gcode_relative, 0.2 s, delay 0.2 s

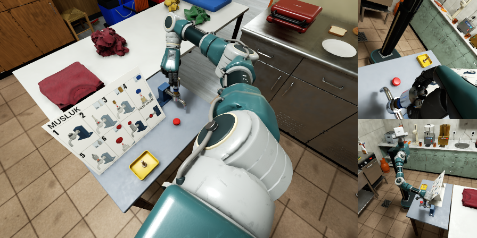R 401 -515 209, -1 -1 -100, -37 93 0, 34, tips 15 22 124, 24 72 125, 6 70 125, -10 43 56, -22 42 51. Base. Head -57 57. Camera 91 -66 728, 29 -45 -84, -84 -54 0

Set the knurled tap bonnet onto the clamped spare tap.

G91 G1 X0.0 Y-0.5 Z-4.7 A0.0 B0.0 C0.0 S18.9
